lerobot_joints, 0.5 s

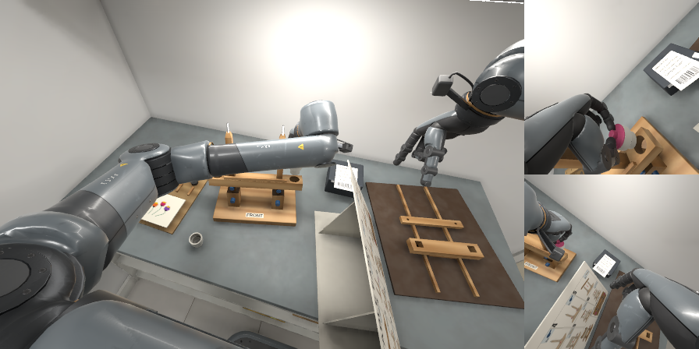R joints 101 81 -93 117 103 -70 53, 523 -191 336, -46 8 -88, 89 6 -46, 70, tips 17 -13 122, 29 103 124, 6 44 75, -13 40 67. L joints 58 33 -62 96 34 -98 68, 608 68 202, -16 24 -96, -98 -14 13, 2, tips 16 -31 108, 25 -55 108, 6 -44 65, -13 -42 58. Torso joints 693. Base. Head 17 49. Camera 125 22 685, 63 19 -75, 29 -96 0
{"right_j1.pos": 100.9, "right_j2.pos": 81.0, "right_j3.pos": -93.0, "right_j4.pos": 116.7, "right_j5.pos": 103.5, "right_j6.pos": -69.8, "right_j7.pos": 52.8, "right_grip.pos": 73, "right_thumb_x.pos": 16.9, "right_thumb_y.pos": -13.0, "right_thumb_z.pos": 121.7, "right_index_x.pos": 28.8, "right_index_y.pos": 103.5, "right_index_z.pos": 124.4, "right_middle_x.pos": 5.6, "right_middle_y.pos": 44.1, "right_middle_z.pos": 75.2, "right_ring_x.pos": -13.1, "right_ring_y.pos": 40.2, "right_ring_z.pos": 66.7, "left_j1.pos": 58.0, "left_j2.pos": 32.5, "left_j3.pos": -61.8, "left_j4.pos": 95.7, "left_j5.pos": 33.7, "left_j6.pos": -97.8, "left_j7.pos": 67.7, "left_grip.pos": 2, "left_thumb_x.pos": 15.7, "left_thumb_y.pos": -31.2, "left_thumb_z.pos": 107.5, "left_index_x.pos": 24.7, "left_index_y.pos": -55.3, "left_index_z.pos": 108.5, "left_middle_x.pos": 5.6, "left_middle_y.pos": -44.1, "left_middle_z.pos": 65.4, "left_ring_x.pos": -13.4, "left_ring_y.pos": -42.0, "left_ring_z.pos": 58.2, "t1.pos": 692.8, "forward.pos": 0.0, "left.pos": 0.0, "turn_left.pos": 0.0, "pan.pos": 17.0, "tilt.pos": 49.0}

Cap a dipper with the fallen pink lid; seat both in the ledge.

{"right_j1.pos": 100.9, "right_j2.pos": 81.0, "right_j3.pos": -93.0, "right_j4.pos": 116.7, "right_j5.pos": 103.5, "right_j6.pos": -69.8, "right_j7.pos": 52.8, "right_grip.pos": 73, "right_thumb_x.pos": 17.1, "right_thumb_y.pos": -13.2, "right_thumb_z.pos": 121.6, "right_index_x.pos": 29.5, "right_index_y.pos": 105.7, "right_index_z.pos": 123.4, "right_middle_x.pos": 5.6, "right_middle_y.pos": 44.1, "right_middle_z.pos": 75.1, "right_ring_x.pos": -13.3, "right_ring_y.pos": 40.2, "right_ring_z.pos": 66.1, "left_j1.pos": 57.9, "left_j2.pos": 32.1, "left_j3.pos": -62.3, "left_j4.pos": 95.6, "left_j5.pos": 33.3, "left_j6.pos": -98.1, "left_j7.pos": 68.1, "left_grip.pos": 0, "left_thumb_x.pos": 16.8, "left_thumb_y.pos": -33.8, "left_thumb_z.pos": 106.6, "left_index_x.pos": 24.7, "left_index_y.pos": -52.5, "left_index_z.pos": 106.8, "left_middle_x.pos": 5.6, "left_middle_y.pos": -44.1, "left_middle_z.pos": 67.3, "left_ring_x.pos": -13.4, "left_ring_y.pos": -42.0, "left_ring_z.pos": 59.5, "t1.pos": 692.8, "forward.pos": 0.0, "left.pos": 0.0, "turn_left.pos": 0.0, "pan.pos": 17.0, "tilt.pos": 49.0}
